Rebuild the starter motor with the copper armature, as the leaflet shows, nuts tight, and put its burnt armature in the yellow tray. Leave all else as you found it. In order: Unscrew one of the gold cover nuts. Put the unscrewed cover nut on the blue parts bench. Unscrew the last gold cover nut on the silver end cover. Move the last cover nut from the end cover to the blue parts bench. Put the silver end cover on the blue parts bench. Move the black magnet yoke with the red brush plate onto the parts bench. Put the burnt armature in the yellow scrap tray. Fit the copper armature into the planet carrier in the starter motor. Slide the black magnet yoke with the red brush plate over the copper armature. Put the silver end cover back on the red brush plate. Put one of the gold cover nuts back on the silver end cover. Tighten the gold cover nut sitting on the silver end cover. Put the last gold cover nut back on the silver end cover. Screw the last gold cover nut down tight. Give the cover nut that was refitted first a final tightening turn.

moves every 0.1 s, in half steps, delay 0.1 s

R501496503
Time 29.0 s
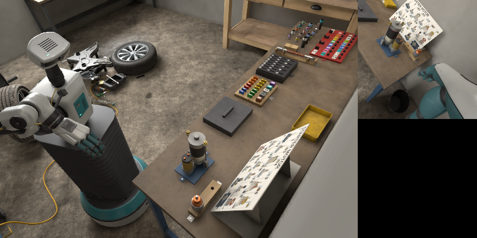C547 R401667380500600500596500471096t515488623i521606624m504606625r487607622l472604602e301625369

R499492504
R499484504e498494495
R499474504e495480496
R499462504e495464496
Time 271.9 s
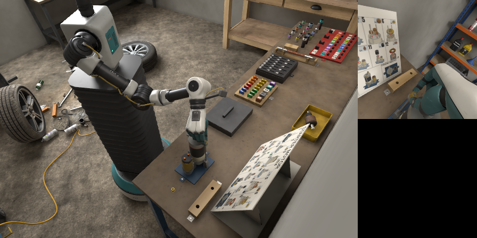C547 R509692396518596479462487408001t514534624i516557626m507545563r490543556l478542551e442680458

R501500511475586474500
R501500509477568481500
R500498506486538491500
Rt505513496
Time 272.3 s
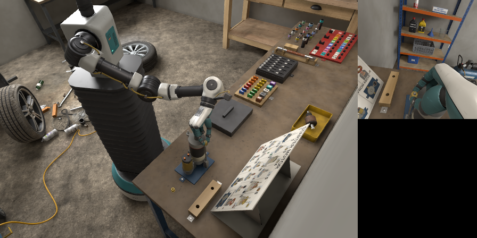C547 R509693396515587453415487449001t514535624i516558626m507545563r490543556l478542551e451670460

hold
hold
R498496499508486503500t502508498i501492498
R499494497512468508500t500501500i500499500
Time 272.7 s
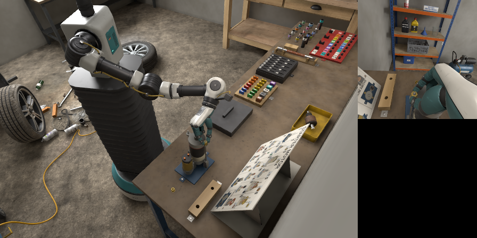C547 R509693396513586451412487454001t515535624i516558626m507545563r490543556l478542551e452668460

R497494497519444517500t499498500i500502500
R498494495524424523500t500496500i500503500
R498496495522410529500t500496499i500504499
R499496496517400531500t500497500
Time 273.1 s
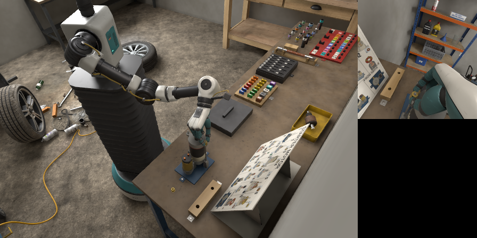C547 R509692396519593469437487423005t515532624i516561626m507545563r490543556l478542551e446676459

R501494498508394532500t500499500m500500502r500499501l500499501
R500494500501390528500i499501500r500499502l501497503
R499496502496386524500m500499507r500498506l501497504
R499496502493386519500m500499504r500499504l501499505
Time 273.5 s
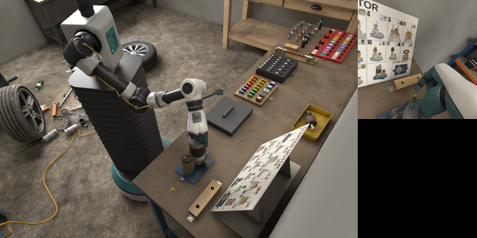C547 R509692395512599489511488401009t515530624i516564625m507545564r490542557l478541552e436685455

R499496502494390513500m500498505r500499507l500500503
R498496499494396504500m500499504l500500502
R497498501497400501500r500499503l500500502
R497498501497402501500r500500502
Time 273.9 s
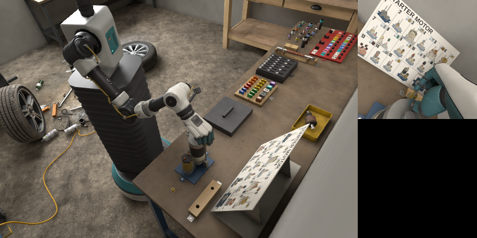C547 R510692395510599493579488440008t515530624i515564625m507542570r490541564l478539557e424689442

R497496501495400502500m499501502l501500502
R497496501491398501500
R499496504488398498500
R497498503486398493500m500501501l500500501
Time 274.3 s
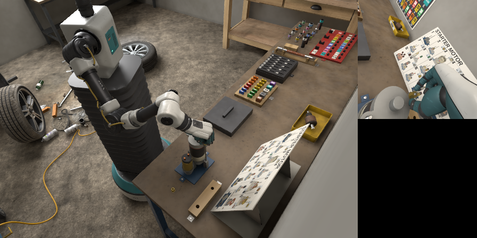C547 R509692395512599496599488509008t515530624i515564625m506543573r490541566l479539559e416683424

R495498502482398490500
R494498500481398483500
R494496500481398474500
R492498499485404471500
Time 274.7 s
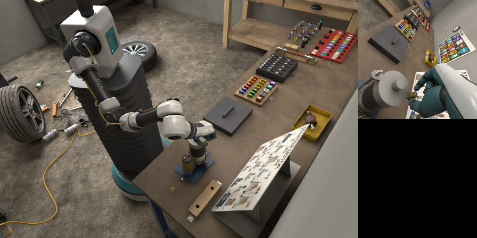C547 R510692396523597496565488575009t515530624i515564625m506544574r490541566l478539560e421673417

R492498499490412467500
R492498499495422466500
R494498498497438472500
R497496501499466485500
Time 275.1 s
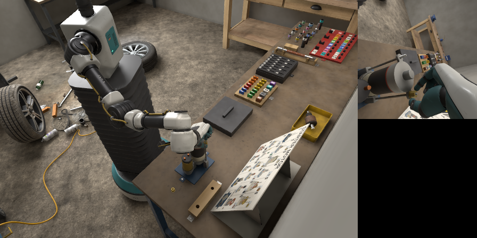C547 R509692395544589510503487599009t515530624i515564625m506544574r490541566l478539560e430662415

hold
R496496505
hold
hold
